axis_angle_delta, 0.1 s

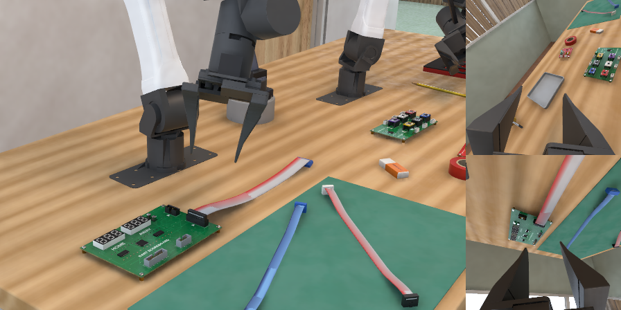R 250 -386 907, 20 -47 -86, 78 61 -15, 59. L 301 387 931, 71 -59 -37, -68 -45 -58, 75. Camera 808 -1002 1242, -60 70 -38, 75 66 2

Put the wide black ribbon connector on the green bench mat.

right position: 0.1 -0.1 -1.0; rotation: -0.36 -0.37 -0.86 7.8; gripper: 5.5
